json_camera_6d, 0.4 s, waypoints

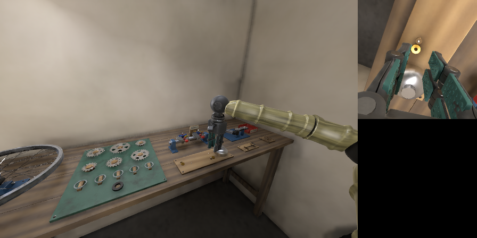R 194 147 649, -1 94 34, -55 -28 79, 30. Base. Head -12 19. Camera 437, 0 -94 -33
{"arm": {"position": [0.194, 0.147, 0.649], "rotation": [-0.836, 0.181, -0.518, -0.549, -0.285, 0.786], "gripper": 0.030}, "base": [0.000, 0.000, 0.000], "head": [-0.211, 0.339]}

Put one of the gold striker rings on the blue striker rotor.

{"arm": {"position": [0.197, 0.161, 0.652], "rotation": [-0.834, 0.182, -0.521, -0.552, -0.279, 0.786], "gripper": 0.030}, "base": [0.000, 0.000, 0.000], "head": [-0.208, 0.339]}
